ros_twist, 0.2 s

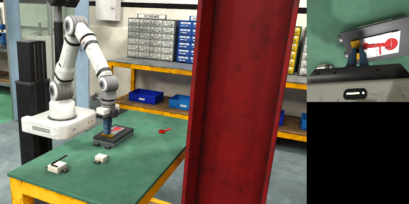R 484 -199 61, -2 0 -100, 15 99 0, 8. Base. Camera 1186 -1329 573, -38 89 -27, 91 40 5

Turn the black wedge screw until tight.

twist: {linear: {x: 0.001, y: 0.000, z: 0.000}, angular: {x: -0.02, y: -0.03, z: -2.18}}
gripper: {position: 0.000}
cmd_vel: {linear: {x: 0.000, y: 0.000}, angular: {z: 0.00}}
